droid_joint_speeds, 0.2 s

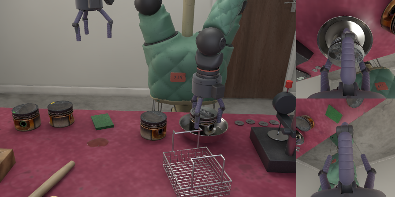R joints 14 0 13 107 -24 56 -1, 421 -346 272, 0 0 -100, 0 -100 0, 102. L joints -15 45 23 79 -29 42 38, 556 15 53, 0 0 -100, 0 -100 0, 81. Torso joints 259. Camera 1347 -115 475, -91 -5 -41, -5 100 0

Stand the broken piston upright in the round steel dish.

[0.00, 0.00, 0.00, 0.00, 0.00, 0.00, 0.00, 0.00, 0.01, -0.02, 0.03, 0.02, -0.06, -0.08, 0.05, 0.00, 0.000]
